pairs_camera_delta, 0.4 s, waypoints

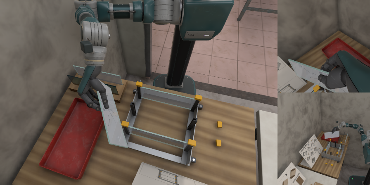R -113 46 534, 53 80 27, -84 53 10, 0, tips 15 40 124, 20 55 125, 5 54 125, -12 53 122, -27 52 109. Camera 731, -6 -49 -87

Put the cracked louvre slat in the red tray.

position x=-84 y=+39 z=+42 rotation rx=+6.4 ry=+18.8 rz=+16.8 thumb thumb_x=+3 thumb_y=+24 thumb_z=-11 index index_x=+0 index_y=-14 index_z=-6 middle middle_x=+0 middle_y=-7 middle_z=-3 ring ring_x=+0 ring_y=-2 ring_z=-1 little little_x=+0 little_y=+0 little_z=+0
